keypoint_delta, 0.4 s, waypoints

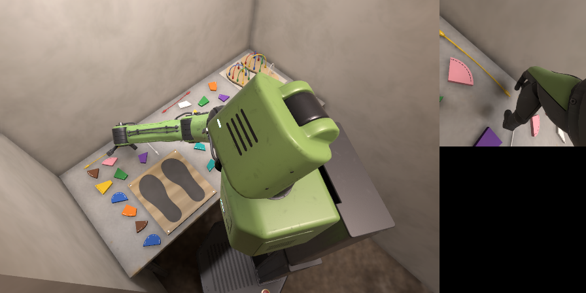R -389 1065 623, 21 97 9, -63 6 78, 33, tips 16 13 115, 16 79 111, 6 44 74, -10 40 66. Base. Camera 1105, 1 87 49, 100 -1 0

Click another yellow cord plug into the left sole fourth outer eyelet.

R512500508466506510493500481t501514492i502487497m500500499r500500499 B500500500
